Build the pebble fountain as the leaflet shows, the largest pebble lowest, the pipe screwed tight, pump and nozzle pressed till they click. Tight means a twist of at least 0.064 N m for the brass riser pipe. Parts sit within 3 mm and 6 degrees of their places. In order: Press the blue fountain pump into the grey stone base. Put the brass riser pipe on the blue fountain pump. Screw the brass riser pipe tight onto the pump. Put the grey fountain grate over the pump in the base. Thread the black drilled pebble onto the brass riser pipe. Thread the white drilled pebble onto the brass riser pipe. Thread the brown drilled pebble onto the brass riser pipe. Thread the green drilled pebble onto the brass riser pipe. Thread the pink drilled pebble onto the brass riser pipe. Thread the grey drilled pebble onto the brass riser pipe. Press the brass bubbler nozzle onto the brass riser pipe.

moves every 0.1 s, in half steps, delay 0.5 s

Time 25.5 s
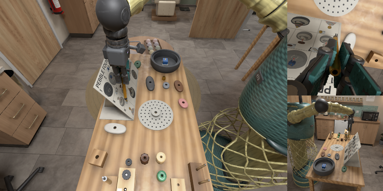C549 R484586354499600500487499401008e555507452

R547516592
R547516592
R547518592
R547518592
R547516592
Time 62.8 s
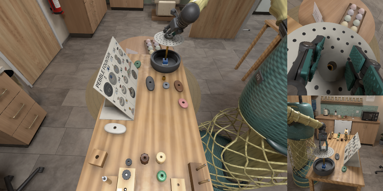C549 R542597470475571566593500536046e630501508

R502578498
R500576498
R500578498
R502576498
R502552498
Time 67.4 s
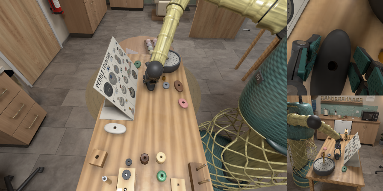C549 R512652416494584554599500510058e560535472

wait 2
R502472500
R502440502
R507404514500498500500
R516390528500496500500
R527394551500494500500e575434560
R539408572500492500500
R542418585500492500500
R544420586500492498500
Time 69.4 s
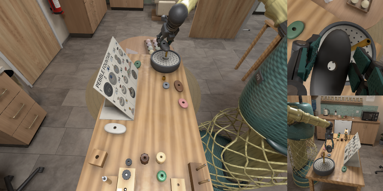C549 R533601455485584552596500527058e617508507

hold
hold
R500502500
R500508502
R500516500
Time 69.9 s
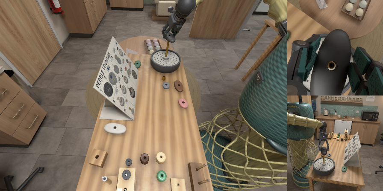C549 R541598471482584551595501532058e640514515

R500524498
R501550496
R500576498e473530502
R500588498e470536504
R500590498
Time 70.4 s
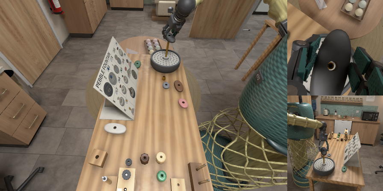C549 R541599472482584551595500532058e639514515

R500590498
R500584498
R503558497
R502528498
R500506498
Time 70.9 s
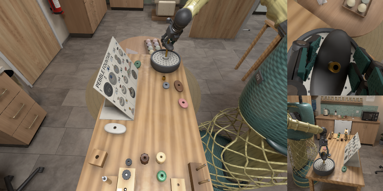C549 R541617472482584552595500532058e631521516

hold
hold
R500500498500500500500
R500502500500500500515
R500500500
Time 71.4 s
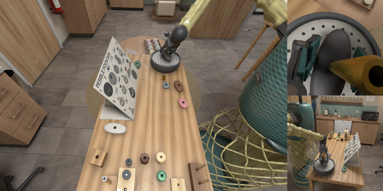C549 R542633472482584552595500532058e626526516

hold
hold
hold
hold
hold
R500498498
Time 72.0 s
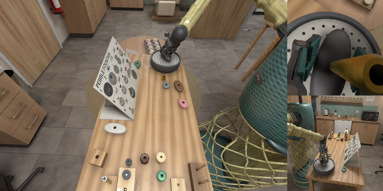C549 R542633471482584552595500532058e626526516

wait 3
R502470490
R506444473500498500500
R513446431500492500500
R514468392500488500500
R495490376500482498500e404480460
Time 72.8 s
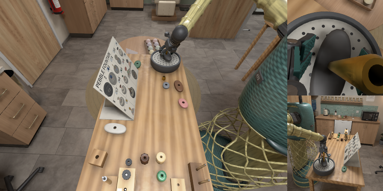C549 R542633471482584552595500532073e626526516

R471502375500476498500e385486448
R459508374500472500500e379488438
R454508375500472500500e378490430
R452508375500472500500e385494427
R450510374498470500500
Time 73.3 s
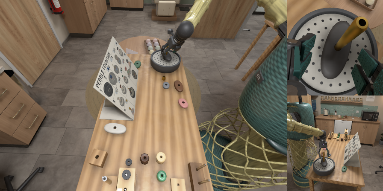C549 R544623458479584550593501537073e622520513

R450510374498470500500
R450508376498470500500
R452510375498470500500
R452510375498470502500
R452508375498470502500
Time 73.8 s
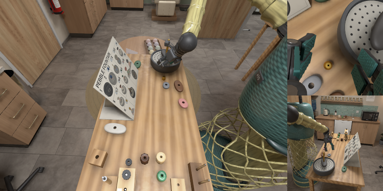C549 R534624425468583545581500558073e590517496

R450508374498470502500
R450510374498470500500
R450510374500470500500
R452508375500470502500
R452508375498470502500
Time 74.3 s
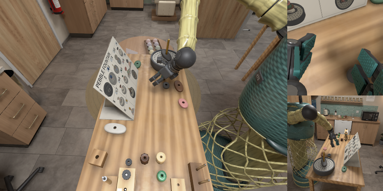C549 R521627391458584535563499578073e565517472

R452508375498470502500
R450510376498472502500
R438512386498472500500
R424512401498474500500
R412514433498480502500
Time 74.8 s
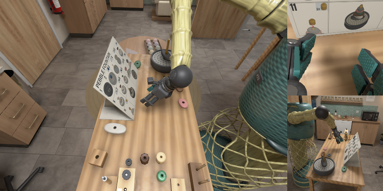C549 R507629358450584523540499592073e548520447

R409518465498488502500
R403518493498494502500
R404518509498496502500
R421516515
R439512515
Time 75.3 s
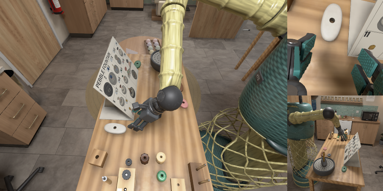C549 R492632327447584509515499599073e539525425

R467506509
R489502504
hold
hold
hold
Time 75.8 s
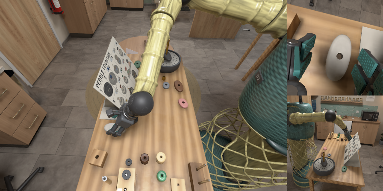C549 R468636324446584505509500600073e536532420

hold
R501518506500502500495
R501536515
R500546518
R498544518
R502544511
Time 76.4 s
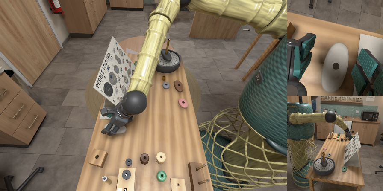C549 R463637325446584505509500600073e536533420

R501538504500502500497
R500524500
R500512500500500500460
R502504500500500500460
R502502500500500500460
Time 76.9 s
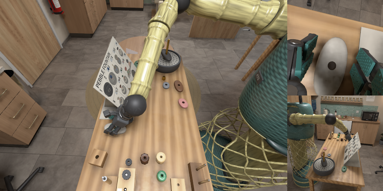C549 R463648329446584505510500599068e535540422

R502502500500500500490
R500502500500500500490
R500502500500500500490
hold
hold
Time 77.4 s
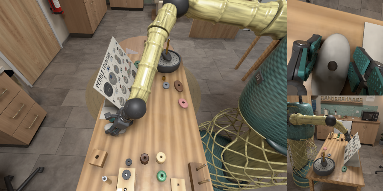C549 R463652329446584506511500599057e535543421

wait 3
R502474492
R507444485
R529428480
R558428478
R586440480500498500500
R605450489500496500500
R609454518502492500500
R597454550500484498500
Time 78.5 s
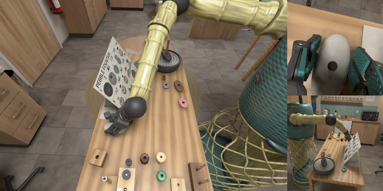C549 R465645327446584506511500599057e536536421

R578456581500478498500
R559460601500474498500
R547464611500470498500
R542464614500470498500
R542464616500470498500
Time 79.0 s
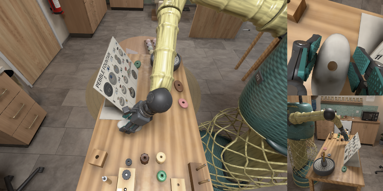C549 R489630327445583503506500600057e541522431

R542464616500470498500
R542464616500470500500
R542464616500470500500
R542464616500470498500
R542464614500470498500
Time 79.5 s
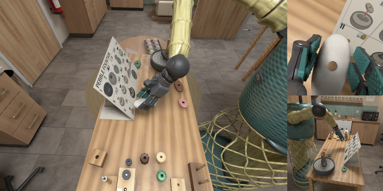C549 R504620354446584489480500598057e562511465

R540466607500472498500
R535468600500474500500e624468552
R532468593500476500500e618484549
R531470591500476498500e614506550
R531472591500476498500
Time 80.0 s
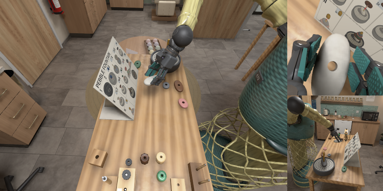C549 R515611382451584476455500590057e589503489

R532472593500476500500
R535472598500474500500
R536474604500472500500
R537478611500472500500
R533484610500472500500
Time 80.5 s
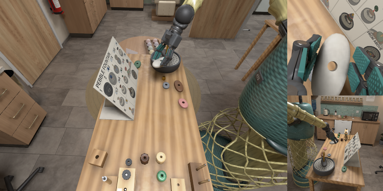C549 R525603409458584464435500576057e623497504

R528492603500474498500
R525500598500476498500
R522504595500478500500
R520506582500482500500
R517506563502486498500
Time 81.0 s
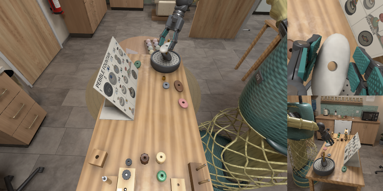C549 R535596439469583455417499556057e659522520

R508504537502492498500
R501502513
R500500500
hold
hold
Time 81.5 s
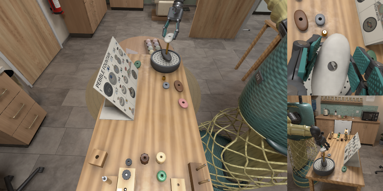C549 R541596462478583449408500540057e669532522

R498502500
R494508499
R495514497
R498518498
R500534498
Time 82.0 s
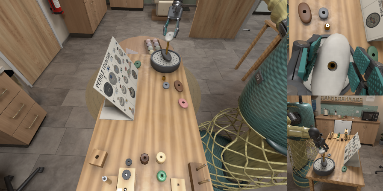C549 R542597467480584449407500536057e670533522

R500556498
R500572500
R500574500
R500572498
R502570498
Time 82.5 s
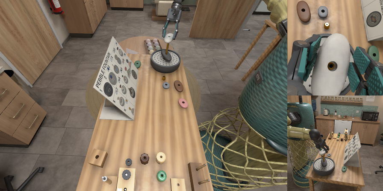C549 R542602467480584449407500536057e668533522

R502554500
R500530500
R500510498
hold
hold
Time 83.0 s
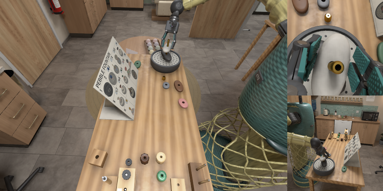C549 R541619467481584449407500536057e664535522

hold
R500498500500498500515
hold
R500496498500500500500
R500498498
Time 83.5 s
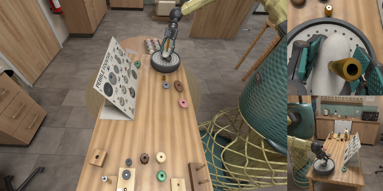C549 R542628467480584449407500536057e662537522

hold
hold
hold
R501468494
R503436484500496500505
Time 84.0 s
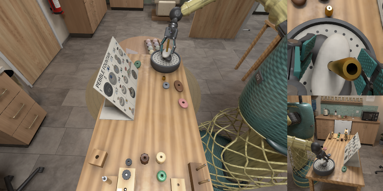C549 R542627467480584449407500536072e662537522

R514416458500488500500
R522420427500480500505
R530458402500474500500
R536504387500472498500
R536542387498474498500
R535560391498476500500
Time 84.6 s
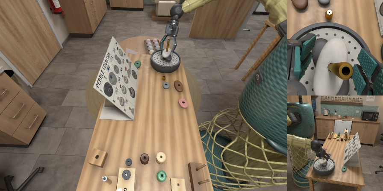C549 R542619465481584448406500534077e665535522

R534566395498476500500
R534566395500476500500
R533566399500478500500
R532564403498478500500
R525550424498482502500
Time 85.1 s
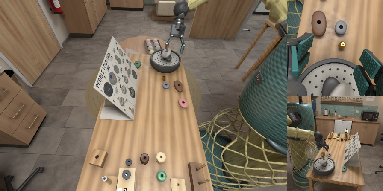C549 R551616438494584446401500512079e653529521

R518534447498488502500
R510518474
R504506491
hold
hold
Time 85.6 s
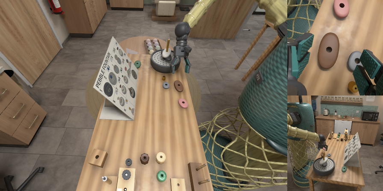C549 R559632413505584446400501492079e633528518

R500532498500500500494
R500562498
R500568500
R500554500502500500491
R502532498
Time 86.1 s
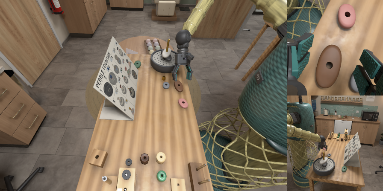C549 R561637406507584446401500487079e625529516

R500514498500500500460
R498504500500500500460
R500502500500500500460
R500502500500500500490
R500502500500500500490
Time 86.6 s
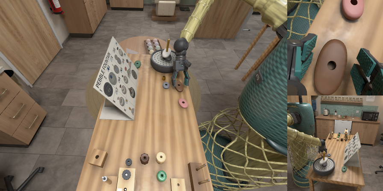C549 R561650406508584446401500486064e619534515

R500502500500500500490
hold
hold
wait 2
R500470500
R499432504e532462505
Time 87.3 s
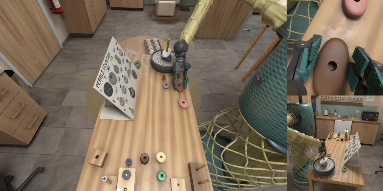C549 R561652406507584446401500486055e618535515

R495398515502498500500e550454507
R491382531502496500500e573460514
R484382554500494500500e581474514
R478392573498492498500
R475398583498490498500
R475400585500488500500
R472408588500490500500
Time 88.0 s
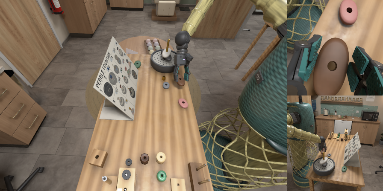C549 R560633410507584447401499486055e629527517

R470420596500490498500
R469440602500490498500
R469460602500490500500
R471480600500490500500
R472494596502492498500
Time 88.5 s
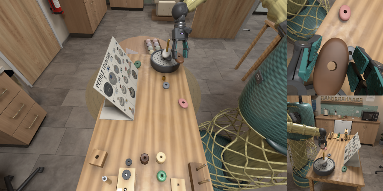C549 R555608429511584447402499478055e645525519

R476502581502494498500
R481506559
R491504531502498500500
hold
R500498498
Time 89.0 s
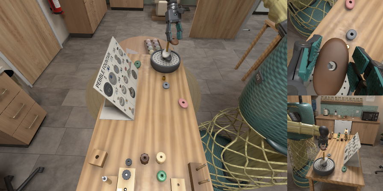C549 R547596457516583447405499470055e651525520

hold
hold
hold
R497502497
R495508495
